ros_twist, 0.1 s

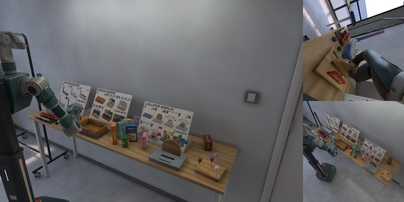R 546 -60 99, 61 10 -79, 19 95 26, 11, tips 15 32 124, 23 58 126, 7 59 125, -10 41 57, -22 41 52. Base. Camera -973 -1058 884, 92 17 -36, 18 -98 1

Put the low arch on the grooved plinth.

twist: {linear: {x: -0.149, y: -0.087, z: 0.115}, angular: {x: 0.12, y: -0.05, z: -0.61}}
gripper: {position: 0.000}
thumb: {thumb_x: -0.002, thumb_y: -0.011, thumb_z: 0.000}
index: {index_x: 0.000, index_y: 0.000, index_z: 0.000}
middle: {middle_x: -0.001, middle_y: 0.012, middle_z: 0.000}
ring: {ring_x: -0.009, ring_y: 0.004, ring_z: 0.000}
little: {little_x: 0.000, little_y: 0.000, little_z: 0.000}
cmd_vel: {linear: {x: 0.000, y: 0.000}, angular: {z: 0.00}}
